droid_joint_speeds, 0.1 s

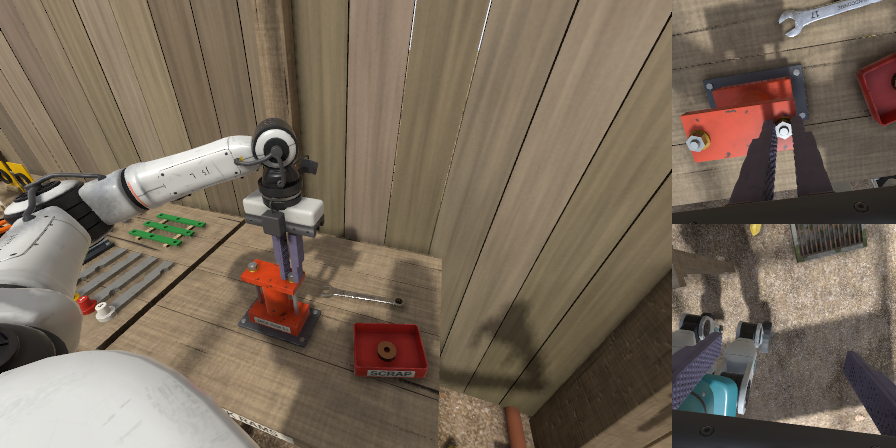R joints 128 63 -84 119 -53 115 -114, 300 -270 362, 0 0 -100, 0 -100 0, 128. L joints 63 75 -51 115 -91 104 -122, 383 373 165, -1 -1 -100, 34 -94 0, 16. Torso joints 379. Base. Camera 138 56 547, 64 53 -56, 64 -77 0

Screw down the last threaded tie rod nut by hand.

[0.00, 0.00, 0.00, 0.00, 0.00, 0.00, 0.00, 0.00, 0.00, -0.01, 0.00, 0.00, -0.01, 0.01, -0.23, 0.76, 0.000, 0.000, 0.000, 0.00]
